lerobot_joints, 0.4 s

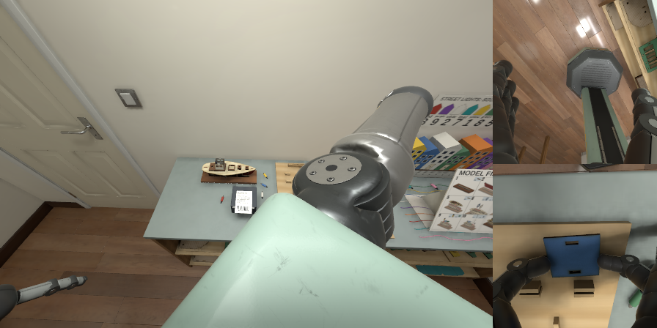R joints 57 99 -131 128 -19 -31 54, 121 -423 13, 1 1 -100, 77 64 1, 47, tips 0 -34 131, 23 90 139, 0 30 131, -23 90 139. L joints 124 45 -122 126 -71 15 -103, 432 222 303, 0 0 -100, 0 -100 0, 126, tips 0 76 145, 23 -74 147, 0 -74 147, -23 -74 147. Torso joints 842. Base. Head -51 49. Camera 102 -62 766, 41 -51 -75, -78 -63 0
{"right_j1.pos": 57.1, "right_j2.pos": 98.6, "right_j3.pos": -130.8, "right_j4.pos": 127.7, "right_j5.pos": -18.8, "right_j6.pos": -31.0, "right_j7.pos": 54.4, "right_grip.pos": 37, "right_thumb_x.pos": 0.0, "right_thumb_y.pos": -34.5, "right_thumb_z.pos": 131.3, "right_index_x.pos": 23.0, "right_index_y.pos": 90.5, "right_index_z.pos": 138.7, "right_middle_x.pos": 0.0, "right_middle_y.pos": 30.5, "right_middle_z.pos": 131.1, "right_ring_x.pos": -23.0, "right_ring_y.pos": 90.4, "right_ring_z.pos": 138.8, "left_j1.pos": 124.3, "left_j2.pos": 45.3, "left_j3.pos": -122.1, "left_j4.pos": 126.3, "left_j5.pos": -71.0, "left_j6.pos": 15.1, "left_j7.pos": -103.1, "left_grip.pos": 100, "left_thumb_x.pos": 0.0, "left_thumb_y.pos": 75.7, "left_thumb_z.pos": 144.9, "left_index_x.pos": 23.0, "left_index_y.pos": -74.0, "left_index_z.pos": 146.5, "left_middle_x.pos": 0.0, "left_middle_y.pos": -74.0, "left_middle_z.pos": 146.5, "left_ring_x.pos": -23.0, "left_ring_y.pos": -74.0, "left_ring_z.pos": 146.5, "t1.pos": 842.2, "forward.pos": 0.0, "left.pos": 0.0, "turn_left.pos": 0.0, "pan.pos": -50.9, "tilt.pos": 48.7}

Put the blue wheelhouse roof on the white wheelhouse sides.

{"right_j1.pos": 54.9, "right_j2.pos": 100.1, "right_j3.pos": -127.7, "right_j4.pos": 128.9, "right_j5.pos": -19.8, "right_j6.pos": -30.8, "right_j7.pos": 54.3, "right_grip.pos": 26, "right_thumb_x.pos": 0.0, "right_thumb_y.pos": -30.9, "right_thumb_z.pos": 130.2, "right_index_x.pos": 23.0, "right_index_y.pos": 86.5, "right_index_z.pos": 140.7, "right_middle_x.pos": 0.0, "right_middle_y.pos": 24.4, "right_middle_z.pos": 129.5, "right_ring_x.pos": -23.0, "right_ring_y.pos": 83.7, "right_ring_z.pos": 141.9, "left_j1.pos": 124.0, "left_j2.pos": 45.3, "left_j3.pos": -122.2, "left_j4.pos": 126.3, "left_j5.pos": -70.8, "left_j6.pos": 14.7, "left_j7.pos": -103.1, "left_grip.pos": 100, "left_thumb_x.pos": 0.0, "left_thumb_y.pos": 75.7, "left_thumb_z.pos": 144.9, "left_index_x.pos": 23.0, "left_index_y.pos": -74.0, "left_index_z.pos": 146.5, "left_middle_x.pos": 0.0, "left_middle_y.pos": -74.0, "left_middle_z.pos": 146.5, "left_ring_x.pos": -23.0, "left_ring_y.pos": -74.0, "left_ring_z.pos": 146.5, "t1.pos": 844.9, "forward.pos": 0.1, "left.pos": 0.0, "turn_left.pos": 0.0, "pan.pos": -50.8, "tilt.pos": 48.7}
